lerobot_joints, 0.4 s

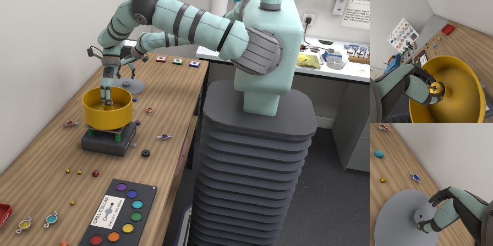R joints 34 44 -34 70 62 -53 24, 572 -329 56, 0 0 -100, 98 18 0, 50, tips 13 8 105, 18 71 106, 3 70 105. L joints 110 16 -129 69 -85 91 -49, 498 96 189, 2 -12 -99, 21 -97 12, 25, tips 13 -19 105, 18 -58 105, 3 -56 106. Torso joints 343. Base. Camera 99 1081 822, 10 -82 -57, -98 -17 7
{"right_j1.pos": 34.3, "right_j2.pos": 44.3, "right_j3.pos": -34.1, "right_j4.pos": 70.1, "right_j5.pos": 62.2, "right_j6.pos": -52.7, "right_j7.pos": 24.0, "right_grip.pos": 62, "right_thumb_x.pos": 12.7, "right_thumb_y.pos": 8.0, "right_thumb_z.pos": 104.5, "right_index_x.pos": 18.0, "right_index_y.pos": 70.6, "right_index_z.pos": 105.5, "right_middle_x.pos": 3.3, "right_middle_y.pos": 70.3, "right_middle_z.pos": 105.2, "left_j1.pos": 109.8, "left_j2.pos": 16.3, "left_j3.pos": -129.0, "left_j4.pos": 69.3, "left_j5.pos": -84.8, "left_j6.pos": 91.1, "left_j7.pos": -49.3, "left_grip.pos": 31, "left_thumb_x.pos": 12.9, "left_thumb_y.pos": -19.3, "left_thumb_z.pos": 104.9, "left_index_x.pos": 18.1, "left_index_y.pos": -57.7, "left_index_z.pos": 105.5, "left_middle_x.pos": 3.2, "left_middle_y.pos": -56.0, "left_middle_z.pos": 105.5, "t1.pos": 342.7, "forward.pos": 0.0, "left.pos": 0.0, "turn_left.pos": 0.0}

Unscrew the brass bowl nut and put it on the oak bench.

{"right_j1.pos": 34.3, "right_j2.pos": 44.3, "right_j3.pos": -34.1, "right_j4.pos": 70.1, "right_j5.pos": 62.1, "right_j6.pos": -52.7, "right_j7.pos": 24.0, "right_grip.pos": 63, "right_thumb_x.pos": 12.7, "right_thumb_y.pos": 7.7, "right_thumb_z.pos": 104.5, "right_index_x.pos": 17.9, "right_index_y.pos": 70.8, "right_index_z.pos": 105.5, "right_middle_x.pos": 3.3, "right_middle_y.pos": 70.4, "right_middle_z.pos": 105.2, "left_j1.pos": 108.6, "left_j2.pos": 15.5, "left_j3.pos": -129.0, "left_j4.pos": 65.3, "left_j5.pos": -82.3, "left_j6.pos": 95.0, "left_j7.pos": -46.0, "left_grip.pos": 9, "left_thumb_x.pos": 13.9, "left_thumb_y.pos": -37.6, "left_thumb_z.pos": 99.8, "left_index_x.pos": 17.4, "left_index_y.pos": -48.1, "left_index_z.pos": 102.3, "left_middle_x.pos": 3.2, "left_middle_y.pos": -51.1, "left_middle_z.pos": 103.6, "t1.pos": 342.6, "forward.pos": -0.1, "left.pos": 0.0, "turn_left.pos": 0.0}
